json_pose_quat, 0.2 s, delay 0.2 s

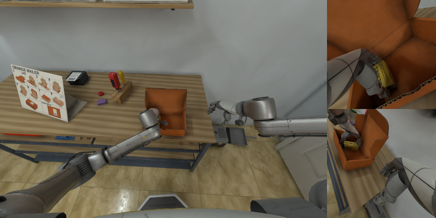R 517 -310 953, 7 4 -100, 88 47 8, 74, tips 11 6 134, 25 96 136, 6 96 135, -11 97 131. L 597 19 822, 5 -1 -100, -99 12 -5, 83, tips 10 0 134, 25 -100 136, 7 -100 135, -11 -100 131. Base. Head -3 50. Camera 132 -6 1504, 64 -3 -77, -5 -100 0
{"right": {"position": [0.517, -0.310, 0.953], "rotation": [0.021, 0.513, 0.858, 0.033], "gripper": 0.074, "thumb": [0.011, 0.006, 0.134], "index": [0.025, 0.096, 0.136], "middle": [0.006, 0.096, 0.135], "ring": [-0.011, 0.097, 0.131]}, "left": {"position": [0.597, 0.019, 0.822], "rotation": [0.018, -0.662, 0.749, -0.020], "gripper": 0.083, "thumb": [0.010, 0.000, 0.134], "index": [0.025, -0.100, 0.136], "middle": [0.007, -0.100, 0.135], "ring": [-0.011, -0.100, 0.131]}, "base": [0.000, 0.000, 0.000], "head": [-0.051, 0.871]}

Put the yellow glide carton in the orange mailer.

{"right": {"middle": [0.006, 0.097, 0.135]}, "left": {"gripper": 0.091, "thumb": [0.010, 0.004, 0.133], "index": [0.025, -0.104, 0.136], "middle": [0.007, -0.105, 0.135], "ring": [-0.011, -0.105, 0.131]}, "head": [-0.053, 0.871]}
